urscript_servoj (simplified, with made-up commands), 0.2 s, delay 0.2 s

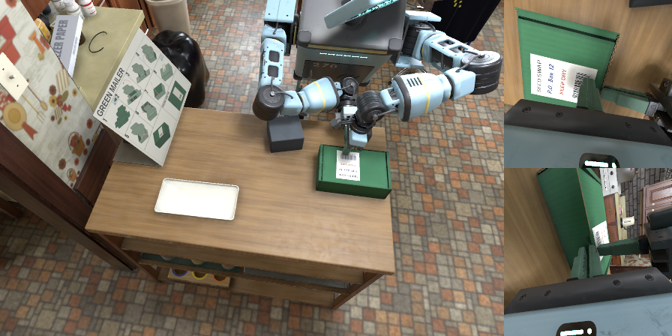R joints 114 3 -104 126 11 -112 20, 449 53 924, 93 13 -34, 34 0 94, 6. L joints 146 21 -111 103 107 -67 -14, 492 42 942, 10 -11 -99, -100 0 -10, 0. Torso joints 357. Base. Camera 1160 -162 1879, -51 -10 -86, -16 99 -2
right: servoj([1.9877, 0.0536, -1.8184, 2.1947, 0.1879, -1.9502, 0.3458])
right: rq_move(240)
left: servoj([2.5487, 0.3730, -1.9307, 1.8032, 1.8705, -1.1741, -0.2479])
left: rq_move(255)
set_torso([0.357])
set_base([0.000, 0.000, 0.0000])

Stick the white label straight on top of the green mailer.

right: servoj([2.0216, 0.2235, -1.5930, 2.2743, 0.4216, -1.7179, 0.2483])
right: rq_move(154)
left: servoj([2.6030, 0.4389, -1.8702, 1.8073, 1.9527, -1.2622, -0.3022])
left: rq_move(162)
